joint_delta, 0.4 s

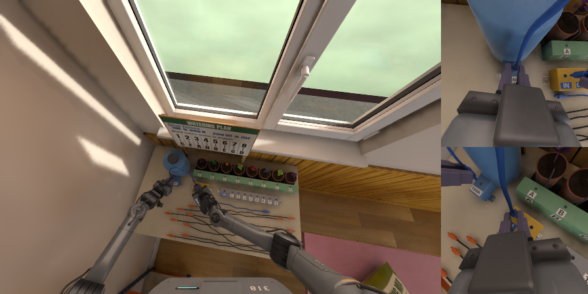R joints 8 1 -72 65 19 -30 24, 361 141 99, 55 40 -73, 58 -81 0, 15. L joints -17 29 -13 83 -14 -13 21, 405 304 96, 64 -22 -73, -33 -94 0, 15. Torso joints 769. Base. Head 0 66. Camera 219 0 1019, 41 0 -91, 0 -100 0

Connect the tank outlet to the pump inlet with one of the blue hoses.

R501490502469496519505485 L513491493468503516491485 B500500500
